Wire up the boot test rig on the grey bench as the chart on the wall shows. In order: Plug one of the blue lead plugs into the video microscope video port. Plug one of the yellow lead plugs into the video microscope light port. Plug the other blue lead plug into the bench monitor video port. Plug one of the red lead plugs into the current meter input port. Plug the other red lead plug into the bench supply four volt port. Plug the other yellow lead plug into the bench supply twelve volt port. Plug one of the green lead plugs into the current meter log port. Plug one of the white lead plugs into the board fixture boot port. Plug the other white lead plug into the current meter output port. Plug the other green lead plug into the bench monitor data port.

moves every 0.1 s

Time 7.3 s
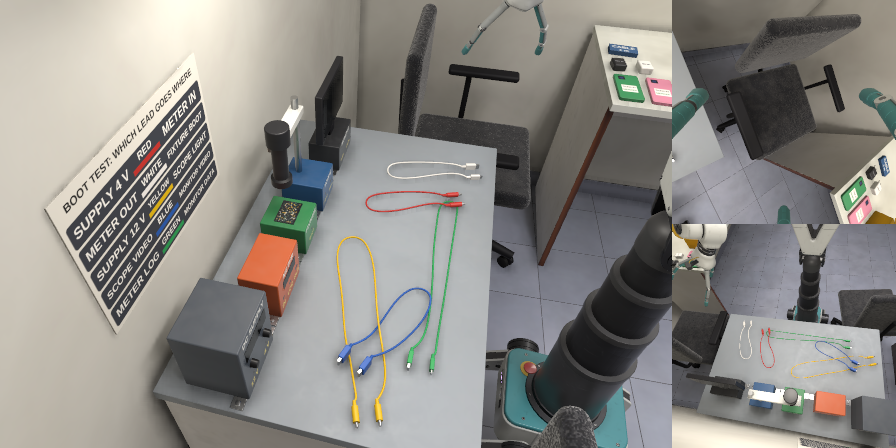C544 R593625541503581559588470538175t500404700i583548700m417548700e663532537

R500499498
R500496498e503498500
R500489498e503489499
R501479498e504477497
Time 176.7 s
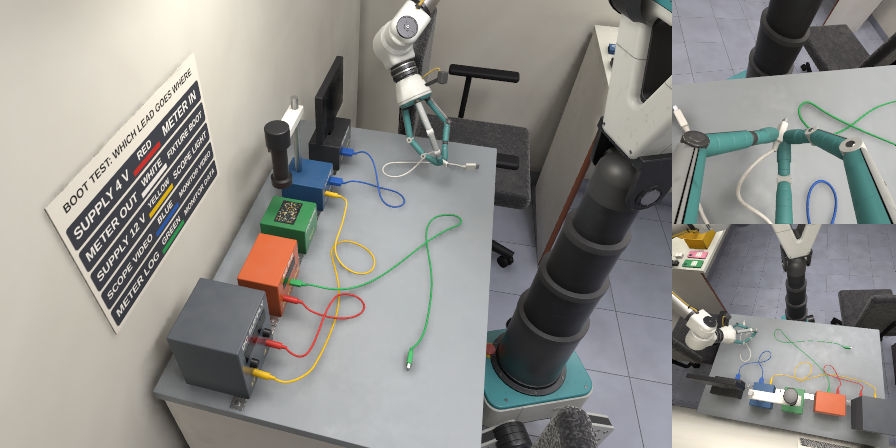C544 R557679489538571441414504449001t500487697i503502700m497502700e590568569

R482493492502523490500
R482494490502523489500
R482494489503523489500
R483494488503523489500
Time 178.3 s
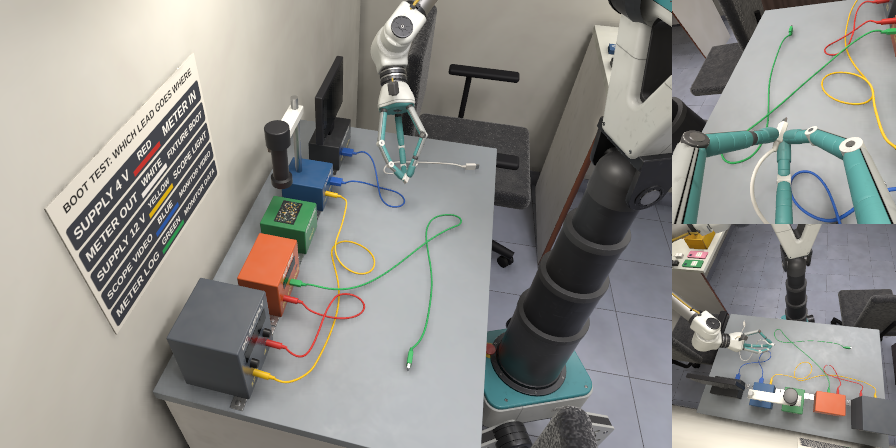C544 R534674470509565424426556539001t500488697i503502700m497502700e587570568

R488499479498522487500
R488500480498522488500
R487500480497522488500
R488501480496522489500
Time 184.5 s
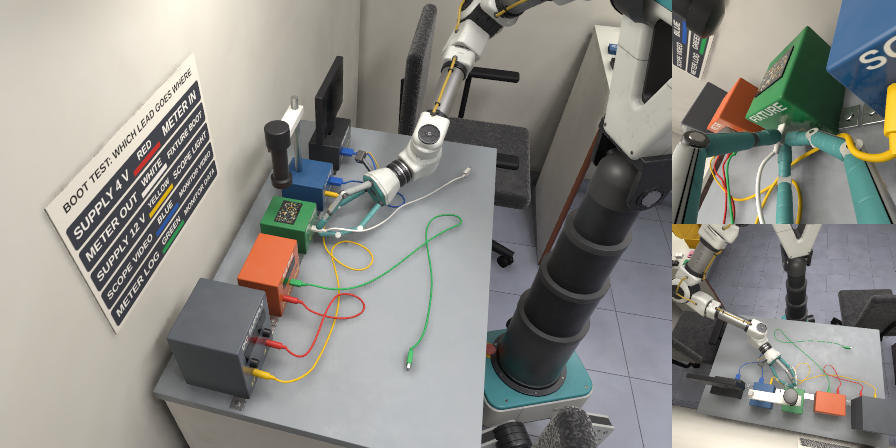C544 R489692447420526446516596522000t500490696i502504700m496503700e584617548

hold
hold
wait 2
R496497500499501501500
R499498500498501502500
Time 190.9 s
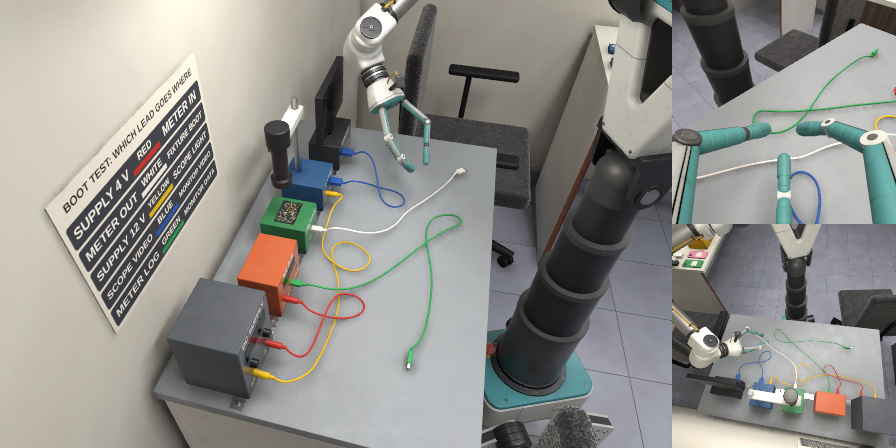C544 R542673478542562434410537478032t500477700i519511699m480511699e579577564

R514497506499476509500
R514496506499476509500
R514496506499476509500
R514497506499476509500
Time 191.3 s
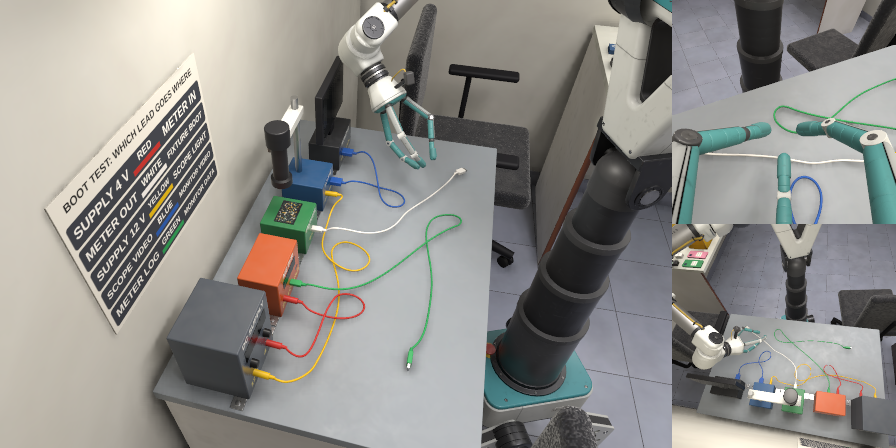C544 R547673481552566446416528454032t500477700i519511699m480511699e577578563

R514497506498476508500
R514498506498476508500
R514498506498476507500
R515498506497476507500
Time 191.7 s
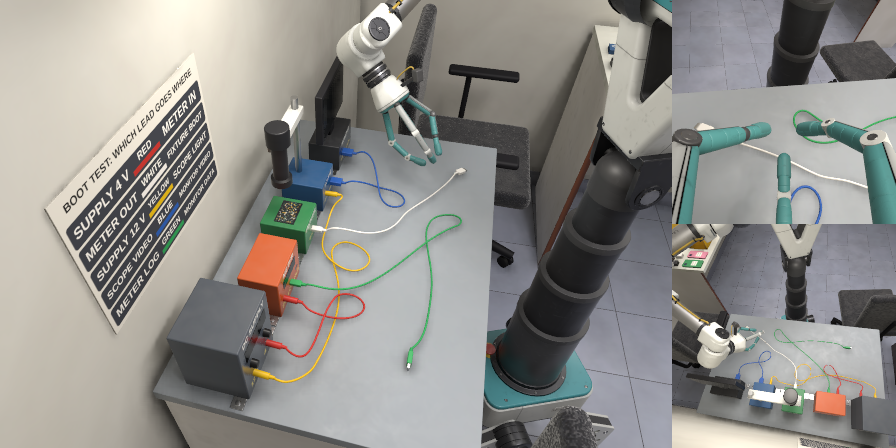C544 R551672484558570459429520433032t500477700i519511699m480511699e576579562

R515498506497476507500
R516499506497476506500
R516499506497475506500
R516499505497475505500
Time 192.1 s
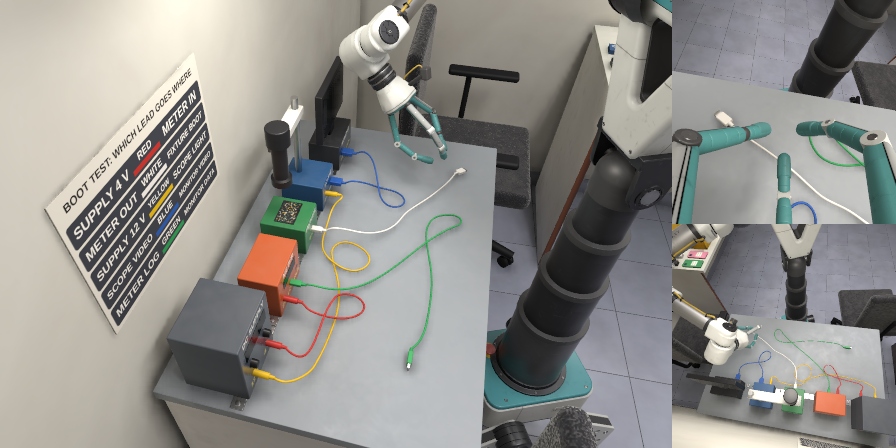C544 R556672487563573473448513415032t500477700i519511699m480511699e574580562

R516500505497475505500
R516500506496475504500
R516501506496475504500
R517501506496475504500
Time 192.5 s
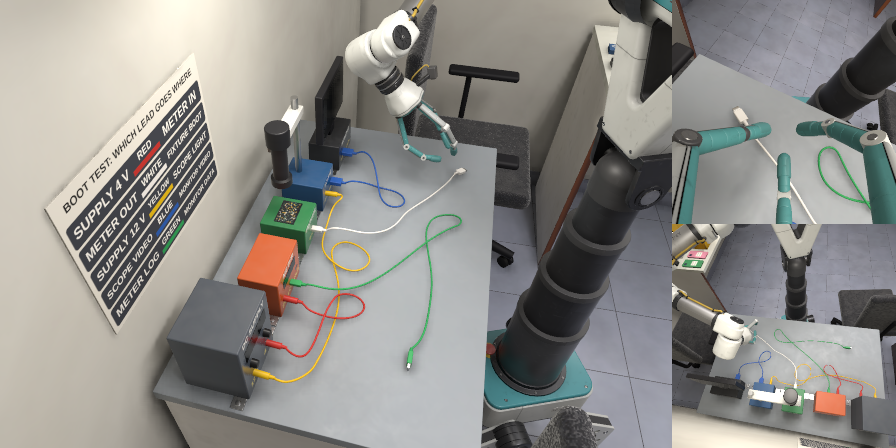C544 R561673491565575487473507404032t500477700i519511699m480511699e573582561

R517502506496475503500
R518502506496475503500e496502497
R518503506496475502500
R517504505496475502500
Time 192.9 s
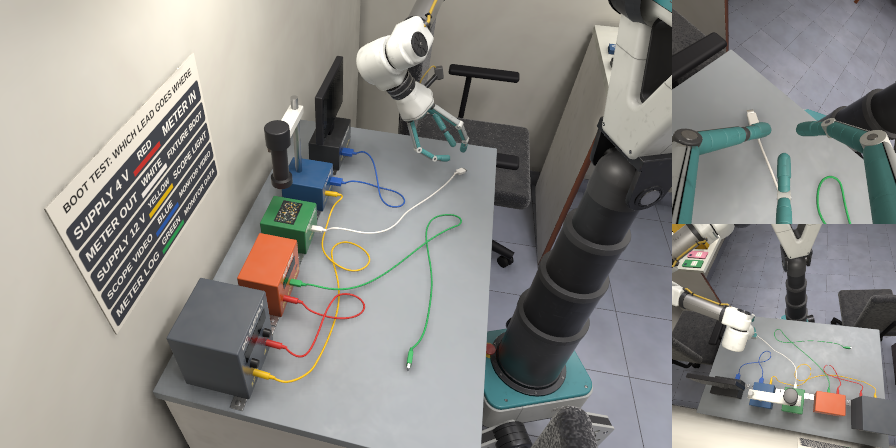C544 R566674494564577501500502400032t500477700i519511699m480511699e572583560

R518505505497475501500
R518507505497475500500
R519508506497475500500
R519509506496475499500
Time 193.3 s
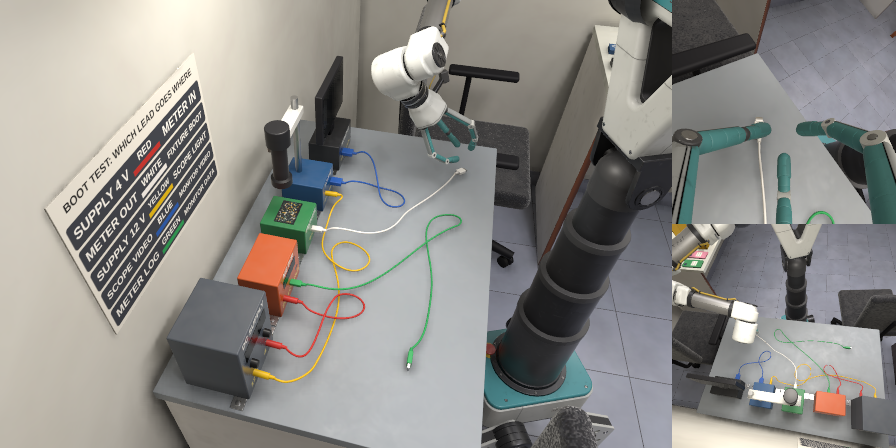C544 R572677497561577516527498404032t500477700i519511699m480511699e571586559

R519509506496475499500
R519510506497475499500
R520511506497475498500
R519514505497475498500
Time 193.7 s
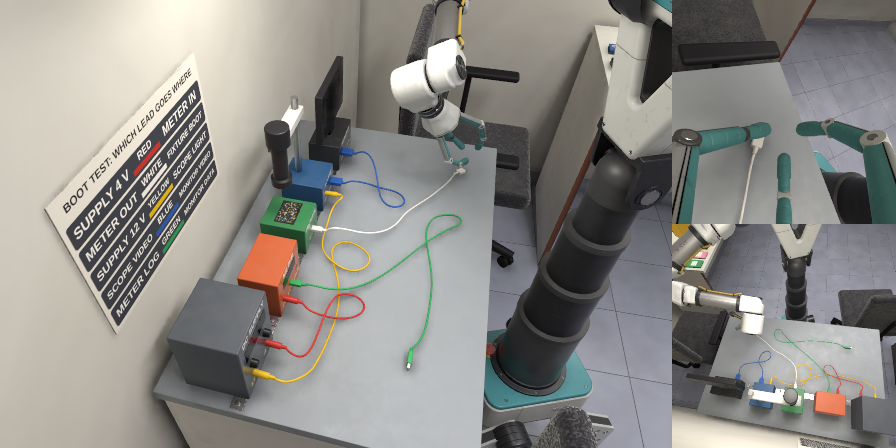C544 R577680500556577529553494415032t500477700i519511699m480511699e570590557

R516517504498475497500
R512520502498478497500
R507522500499482498500
R504519499499488499500
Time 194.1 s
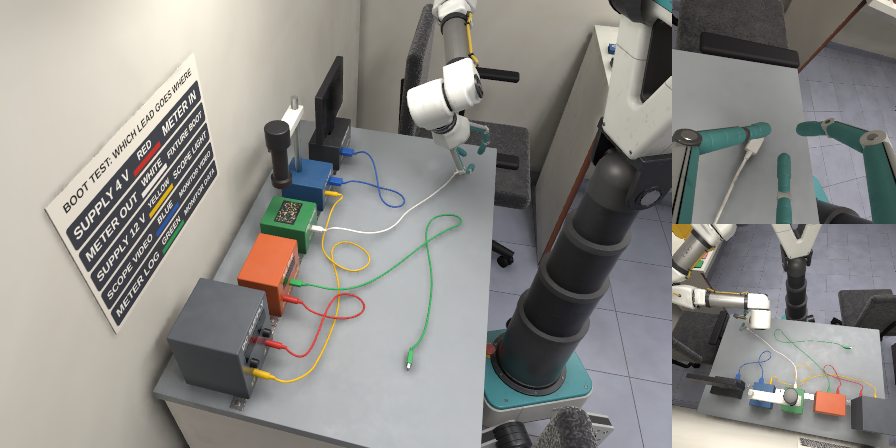C544 R580687502551576540571490430032t500477700i519511699m480511699e569596554

hold
R502505499500497500500
hold
R501499499
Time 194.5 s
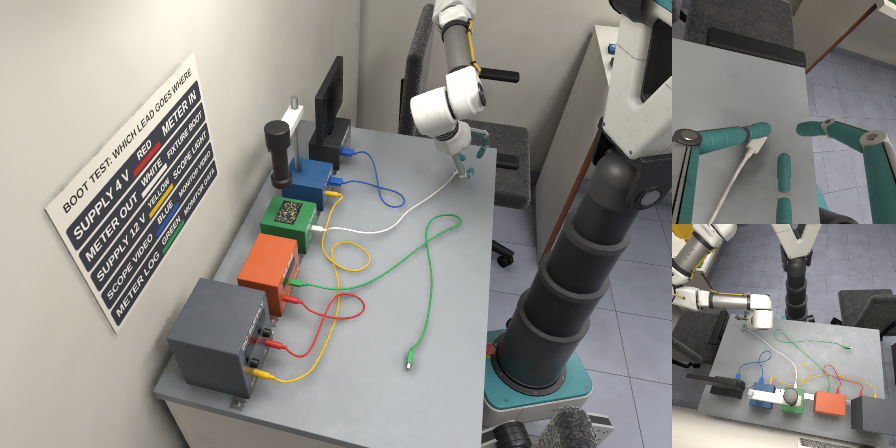C544 R580689502549576542574490433032t500477700i519511699m480511699e568599552

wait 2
Rt500503500i498499500m501500500
Rm520488493
Rm521488492
Rm521488491
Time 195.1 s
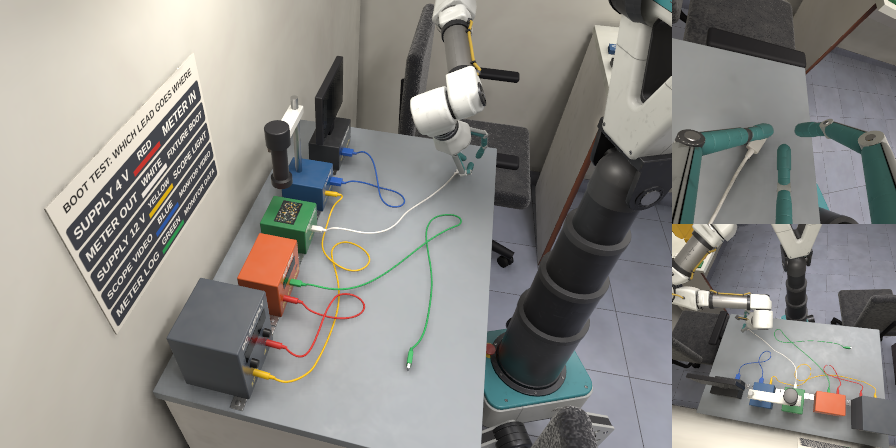C544 R580689502549576542574490433017t500480700i518510699m496502694e568598552

Rm519489489
Rm516491489
Rm511493490
Rm505497495
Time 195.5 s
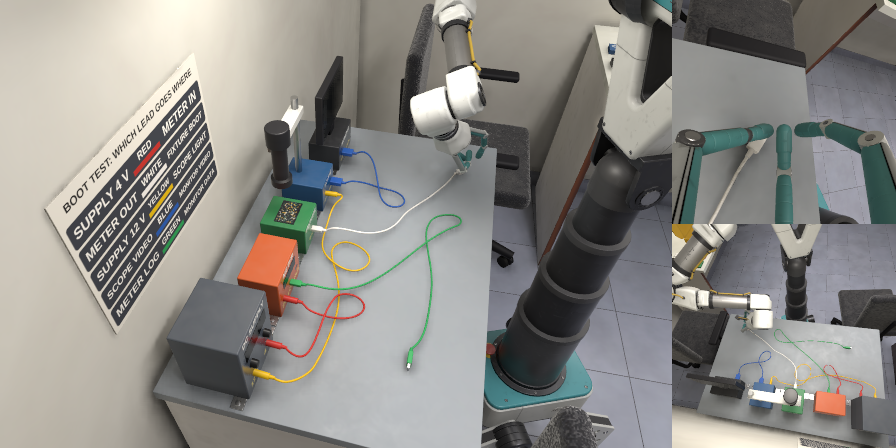C544 R580689502549576542574490433026t500480700i517510699m516491681e568598552

hold
hold
R498501499502503502500
R494502498504507504500
R492503497506512507500
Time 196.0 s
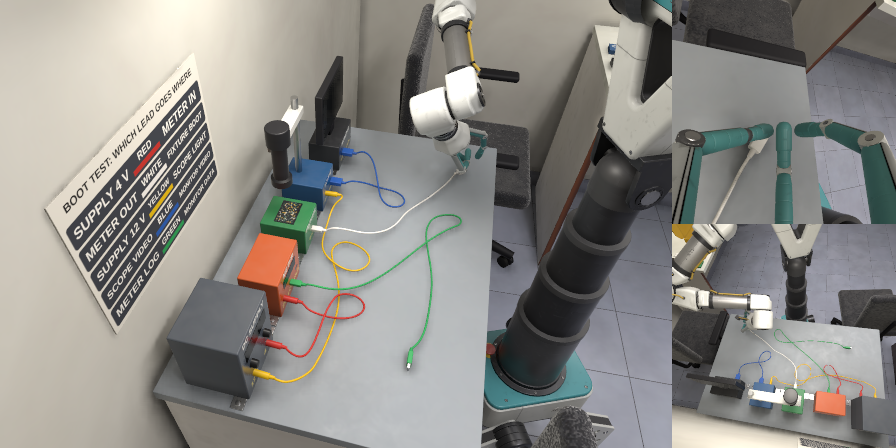C544 R580690502549576542572492431028t500480700i517510699m518490679e568599552

R492502497508515509500
R493502497509517511500
R494501498510518511500
R494501498510518511500
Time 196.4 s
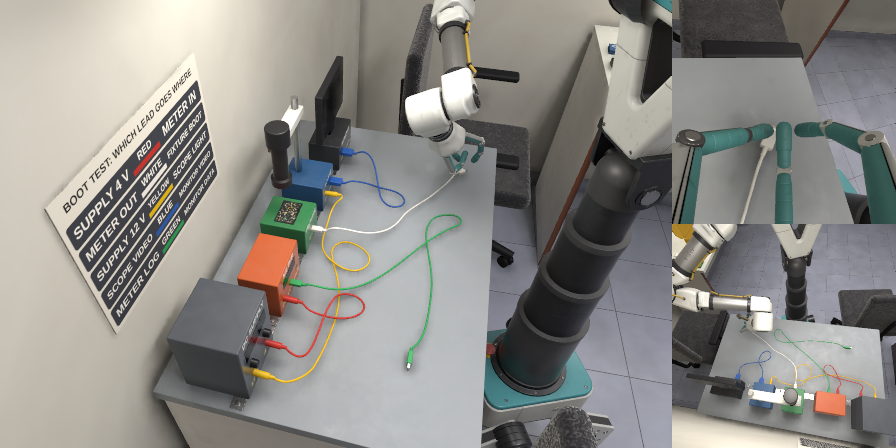C544 R577691501548578540559506419028t500480700i517510699m518490679e568599552

R494501498510519511500
R493502497510519511500e499497501
R493503497510518511500
R491508497509516510500
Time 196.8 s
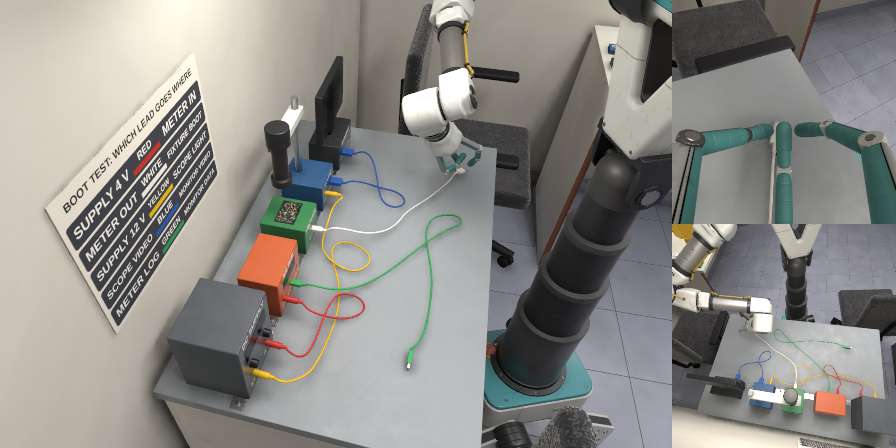C544 R574692500547579539540521411028t500480700i517510699m518490679e567599552

R490513496508514509500
R492519497
R496521498
R499516499501502501500
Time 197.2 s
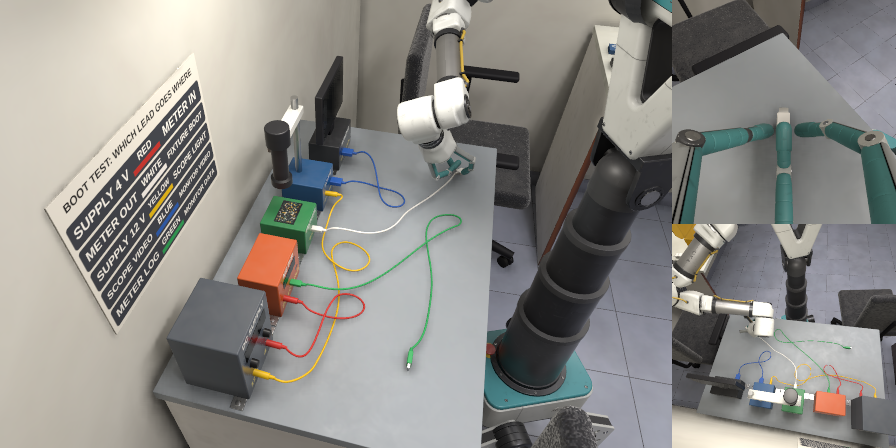C544 R571697499546580539527530408028t500480700i517510699m518490679e566602550

R501509499
hold
hold
hold
hold
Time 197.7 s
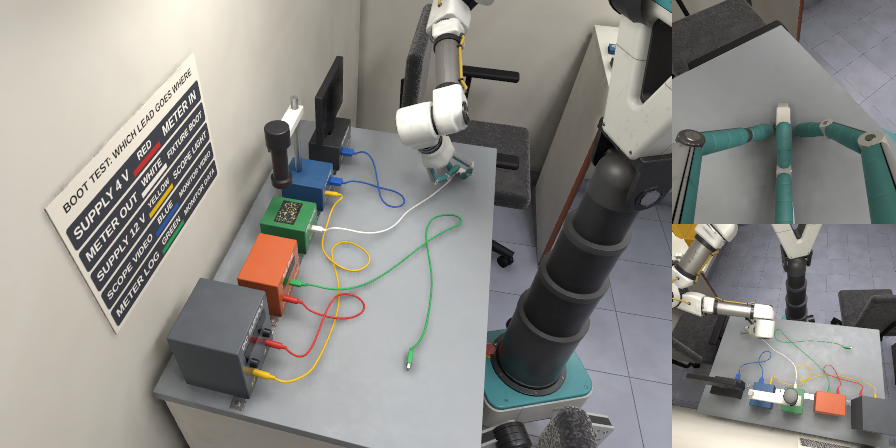C544 R571699499546580539526530408028t500480700i517510699m518490679e566603549

Rt500512498i486492495
hold
Rt500512498i486492495
Rt500511497i487493494
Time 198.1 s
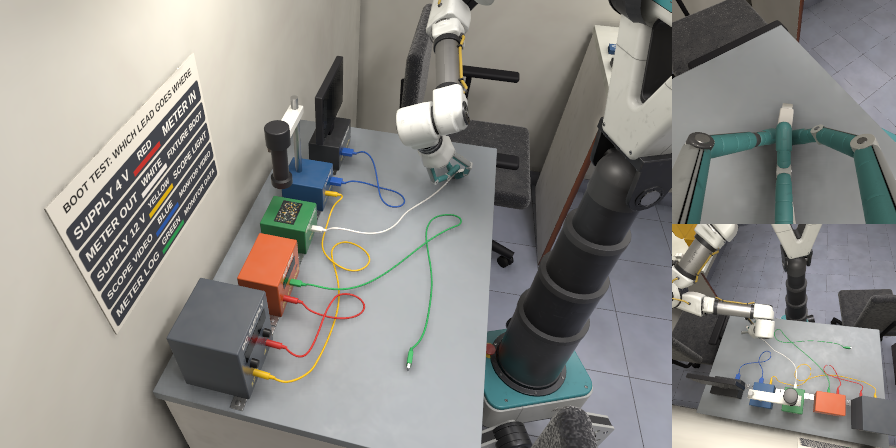C544 R571699499546580539526530408012t500491698i506504696m518490679e566603549

Rt500512497i487492494
Rt500510497i489491494
Rt500507498i491489495
hold
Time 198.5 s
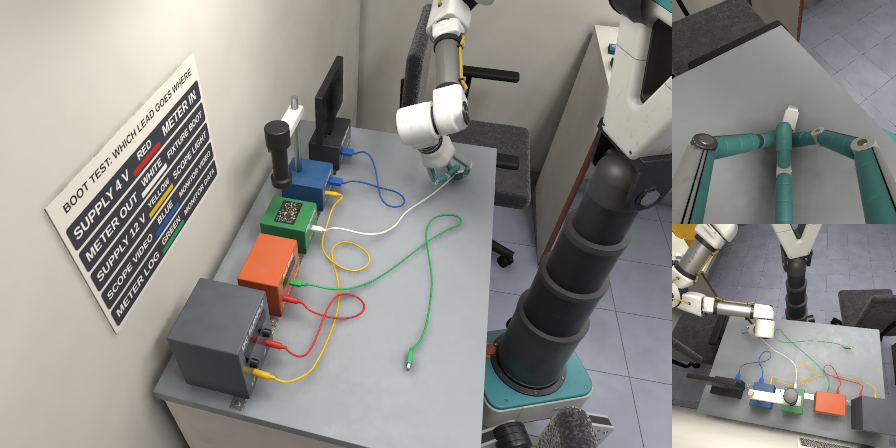C544 R571699499546580539526530408010t500494698i504506695m518490679e566603549

Ri492489495
hold
hold
R501488499500499500500
R500476499499497500500
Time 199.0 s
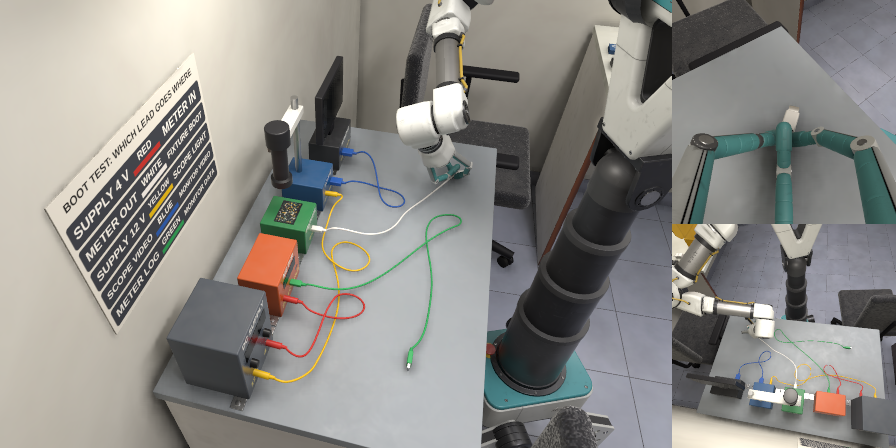C544 R571698499546580539526530408010t500494698i504506695m518490679e566603549

R494465496498491498500
R486461492497485497500
R476463487496480496500e480491491
R469469483496477496500e470489485
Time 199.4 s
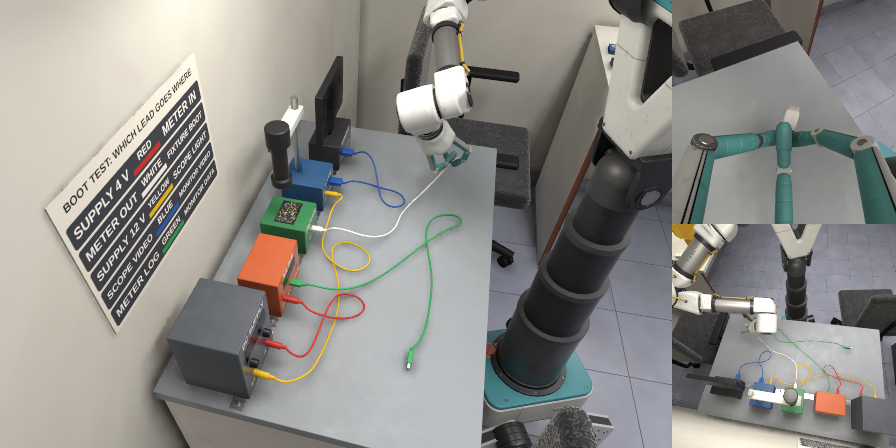C544 R566687497541580543541525413010t500494698i504506695m518490679e564600549

R466475481496476496500e464484482
R466479480495475496500e461479479
R467482478495475497500e461477476
R469484476495475498500e462475475
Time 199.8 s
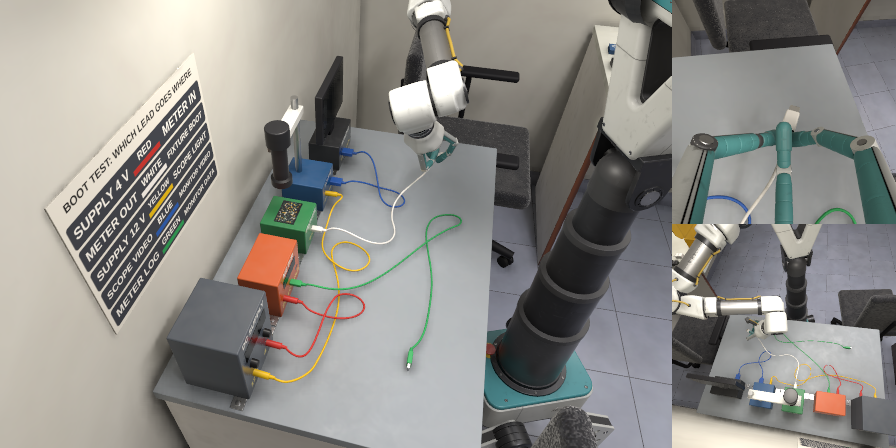C544 R554680491532581549565519426010t500494698i504506695m518490679e551594542

R472487472496476500500e462475472
R473489470496476502500e463473471
R475491469496476503500e466474470
R476492468496475504500e472481471
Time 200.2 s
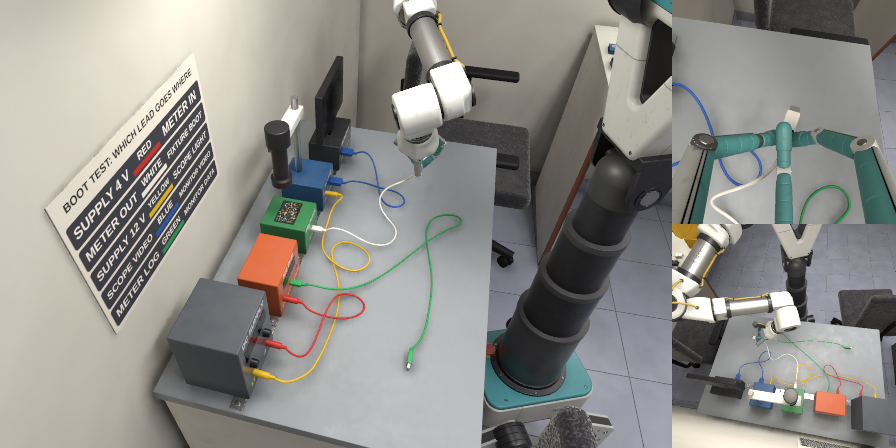C544 R544678482517584552582517445010t500494698i504506695m518490679e539587532

R478492467497476505500e473481469
R479493466498476507500e476486469
R480494466499476508500e478490467
R480495465499476509500e482496467
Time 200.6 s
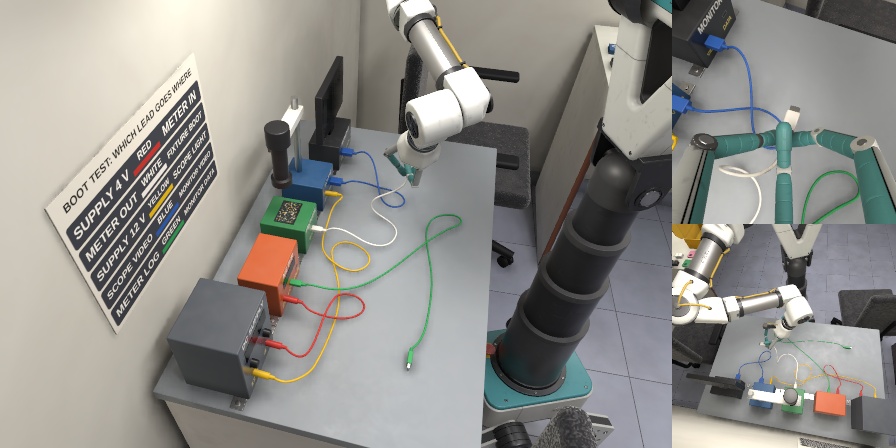C544 R536676472497586552592522468010t500494698i504506695m518490679e530582521

R481496464500477510500
R481497464501477511500
R480497463502478511500
R480498462503478511500
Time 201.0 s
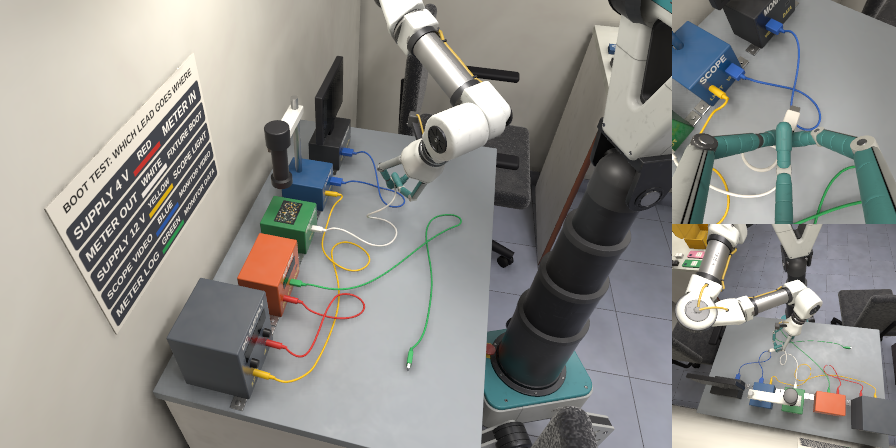C544 R528675460475583549594533492010t500494698i504506695m518490679e525582509

R480498461504478511500
R480499460505477511500
R480499460506477510500
R478500458507477509500
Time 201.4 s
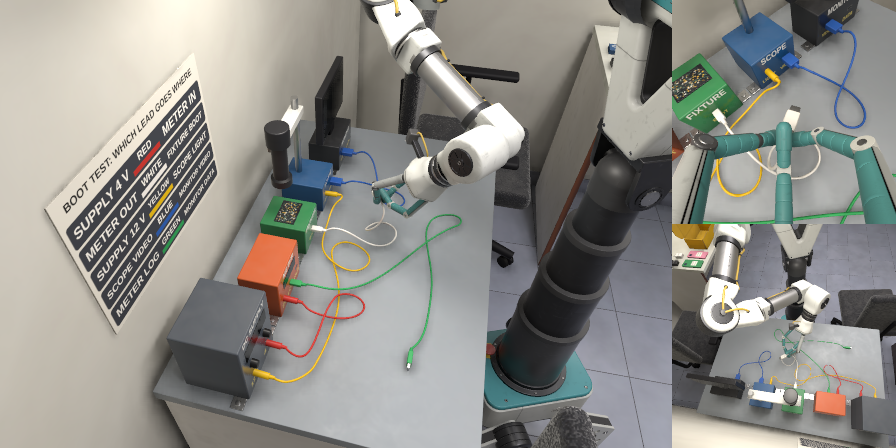C544 R519675448454577545589543517010t500494698i504505695m518490679e521584494

R477501457507477507500
R476503456507477506500
R476504454507476503500
R475507453507476501500
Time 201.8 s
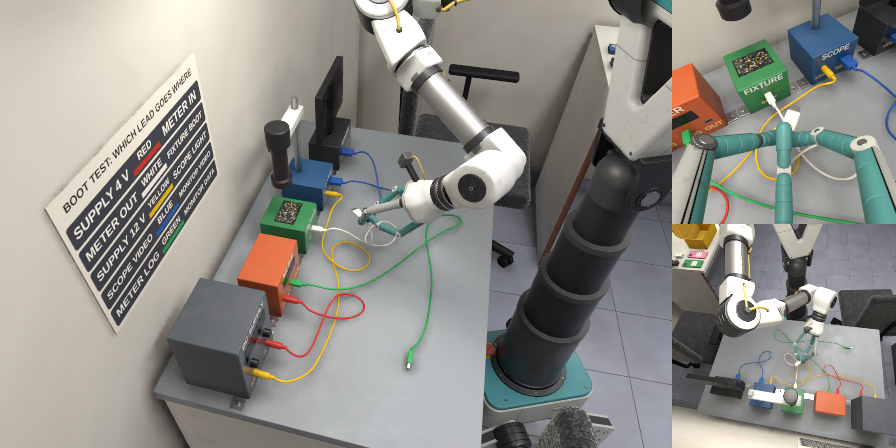C544 R511675433439570537578545542010t500494698i504505695m518490679e519583480

R475512451507476499500e499497469
R474518452507476498500
R471527458506476496500
R467532467505477495500e503513500
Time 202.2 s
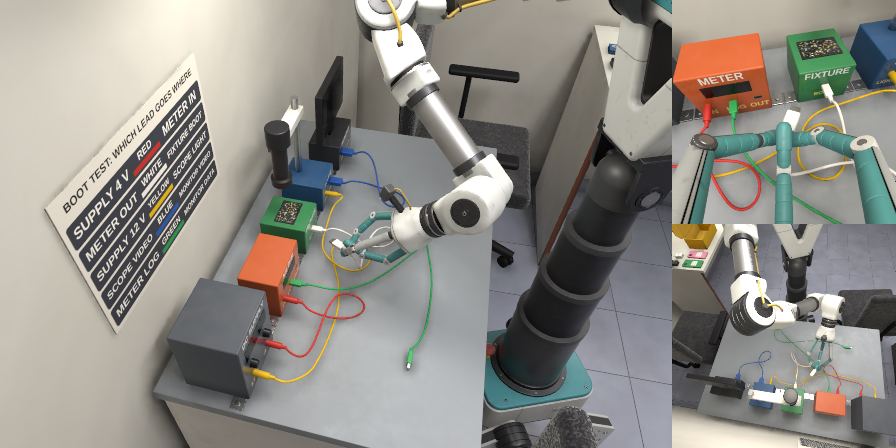C544 R501682418433569526566539565010t500494698i504505695m518490679e519582470

R465531482503481495500e505523520
R467526495502487496500e507530533
R477516503500492498500e506522529
Re504513519
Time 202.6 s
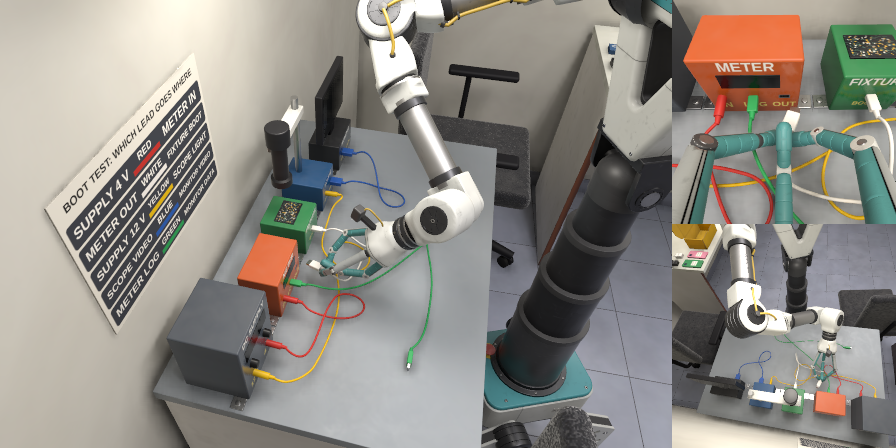C544 R491690415433572518557535574009t500494698i504505695m518490679e520589476

R496502501
hold
hold
hold
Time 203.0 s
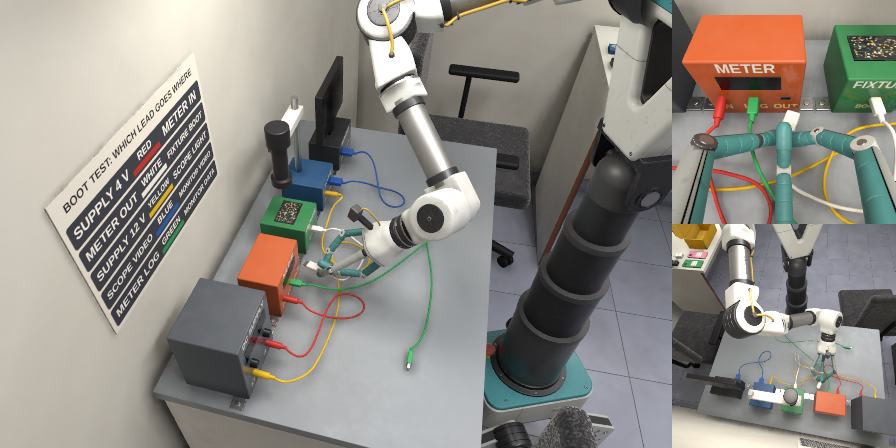C544 R490691415433572517556535575009t500494698i504505695m518490679e521590478

hold
R502499501500496500500e502505512
R501500503499492501500e504508523
R501500504498489501500e507513533
R500500505497487502500e509514537
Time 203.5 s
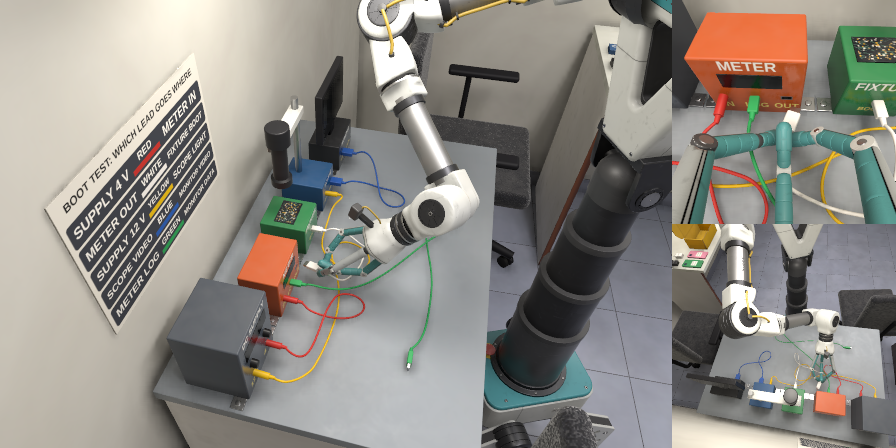C544 R490691416432572512552536578009t500494698i504505695m518490679e522592483

R500500503497487501500e511514539
R500500504497486501500e512513539
R499499503497486501500e513512538
R499499503497486502500e514512538
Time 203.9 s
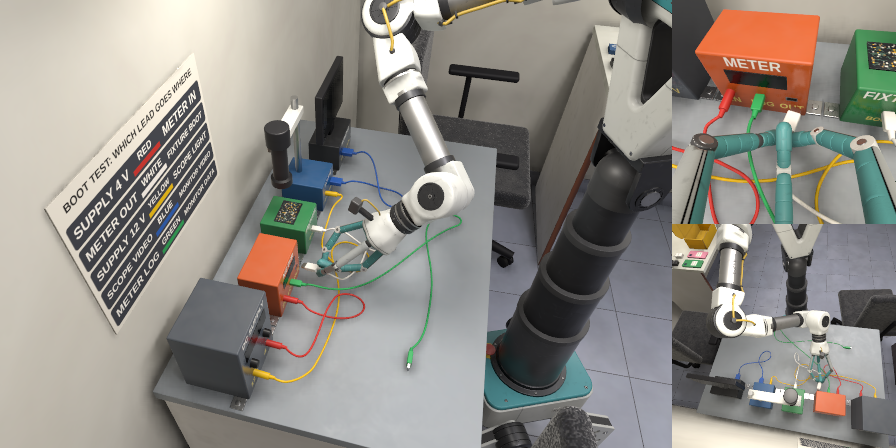C544 R490691416430571500539539583009t500494698i504505695m518490679e525597495

R498499503497487502500e513509534
R497500503498489502500e512506529
hold
R499499501499496501500
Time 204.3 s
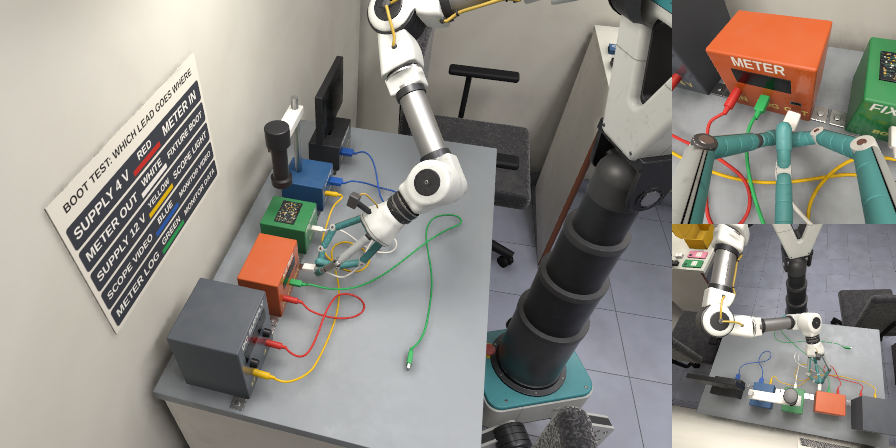C544 R489691417430570489528541587009t500494698i504505695m518490679e529599504

hold
hold
R501499499
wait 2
R500499499501498500500
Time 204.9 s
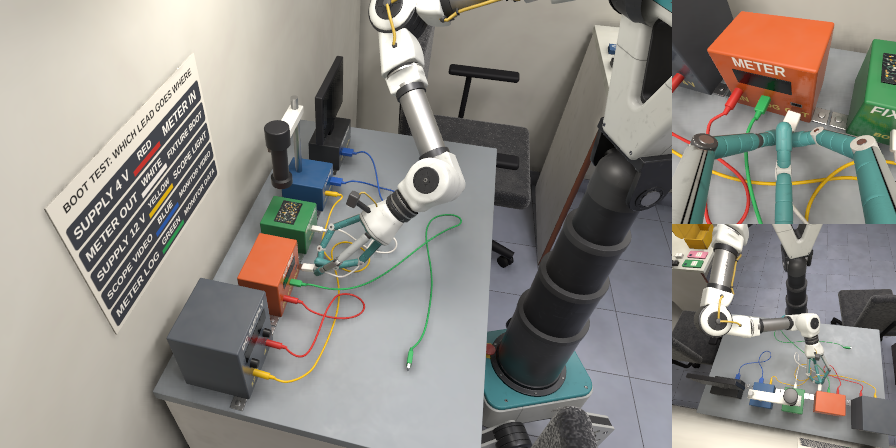C544 R489691417429570488527542587009t500494698i504505695m518490679e529599505

R500500499502496500500
hold
hold
hold
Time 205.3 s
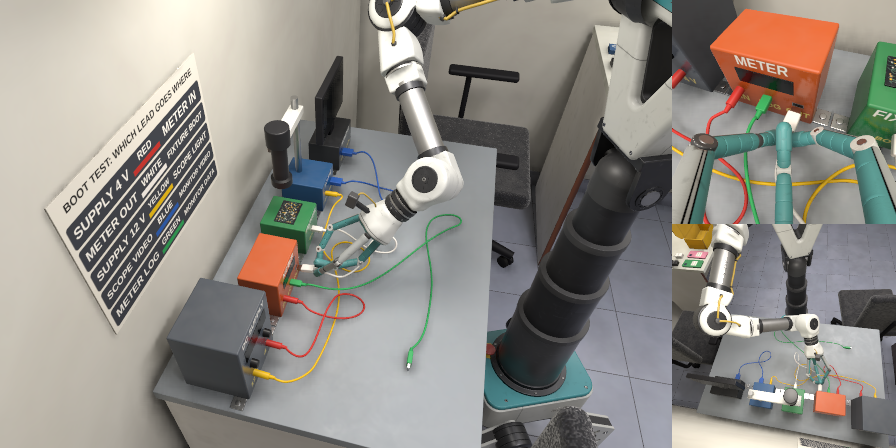C544 R488691417430570487524541588009t500494698i504505695m518490679e529598505

hold
R500498499501500500500
R499498500
R497498500
R496498501
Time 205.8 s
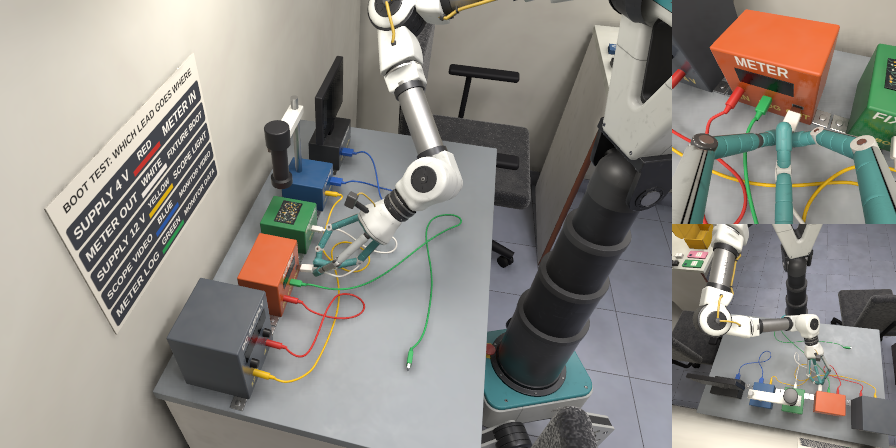C544 R488691417430570487524540589009t500494698i504505695m518490679e529598505

R496498500504500499500
R496497500507500498500
R496498499
R496498500502500499500
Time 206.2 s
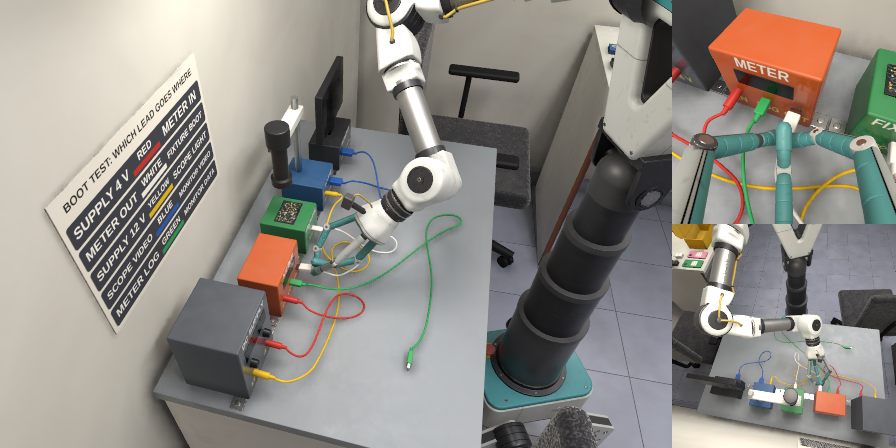C544 R487691417431572490524535590009t500494698i502505694m518490679e527596503

hold
hold
R498499502499500501500
R498500501
